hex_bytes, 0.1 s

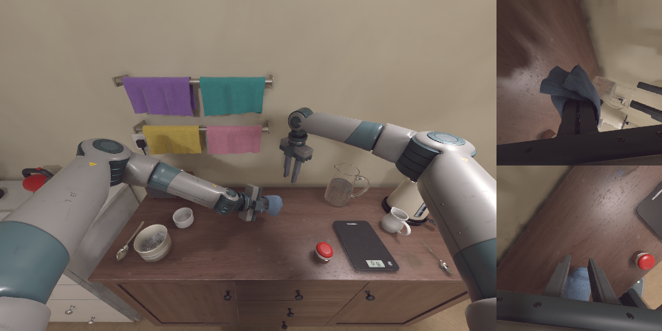R 184 460 565, 0 100 0, 55 0 -83, 35. L 109 552 493, 71 54 44, 24 -78 57, 3. Base. Head 0 35. Camera 800, 0 58 82, 100 0 0

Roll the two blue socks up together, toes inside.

83282180D7FF7FF820BAC7E180F84380180F8DAF6C800800800800800
